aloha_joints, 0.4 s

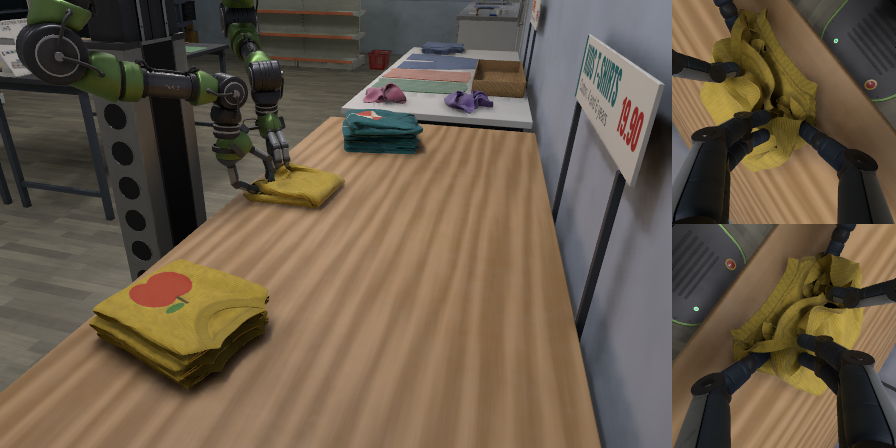R joints -55 -33 111 -1 -85 7, 220 -54 42, 40 38 -84, 55 63 55, 29, tips 0 -24 146, 12 23 147, -12 22 147. L joints -52 -33 111 -1 -85 5, 221 59 42, 39 -39 -84, -55 63 -55, 30, tips 0 24 145, 12 -23 146, -12 -23 146. Torso joints 768. Base. Camera 735 -1097 504, -26 85 -45, 95 30 0
[-0.914, -0.582, 1.944, -0.024, -1.484, 0.084, 0.24, 0.000, 0.024, 0.145, 0.012, -0.023, 0.146, -0.012, -0.023, 0.146, -0.952, -0.575, 1.940, -0.026, -1.486, 0.130, 0.23, 0.000, -0.024, 0.146, 0.012, 0.023, 0.147, -0.012, 0.022, 0.147, 0.768, 0.000, 0.000, 0.000]

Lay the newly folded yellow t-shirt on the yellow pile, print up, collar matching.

[-0.934, -0.587, 1.943, -0.032, -1.484, 0.107, 0.27, 0.000, 0.027, 0.145, 0.012, -0.025, 0.146, -0.012, -0.026, 0.146, -0.958, -0.582, 1.943, -0.026, -1.481, 0.137, 0.27, 0.000, -0.027, 0.146, 0.012, 0.025, 0.147, -0.012, 0.025, 0.147, 0.768, 0.000, 0.000, 0.000]
